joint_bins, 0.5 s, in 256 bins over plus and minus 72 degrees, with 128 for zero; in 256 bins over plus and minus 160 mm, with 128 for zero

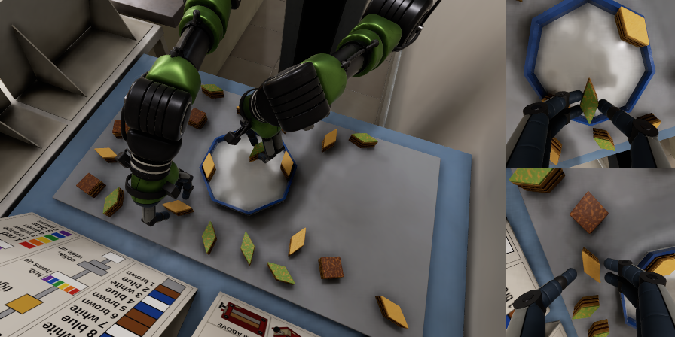R joints -13 26 72 -14 -60 -158, 683 -107 62, 0 0 -100, -99 11 0, 39, tips 0 -29 146, 12 27 146, -12 27 147. L joints -18 15 92 42 -108 93, 496 11 78, 0 0 -100, -47 -88 0, 19, tips 0 18 145, 12 -19 146, -12 -17 146. Torso joints 735. Base. Camera 783 116 587, -41 -17 -90, -39 92 0

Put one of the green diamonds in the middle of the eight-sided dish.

128 128 123 127 133 129 78 128 128 128 128 128 128 128 128 128 128 127 122 126 134 122 9 128 128 128 128 128 128 128 128 128 128 128 128 128
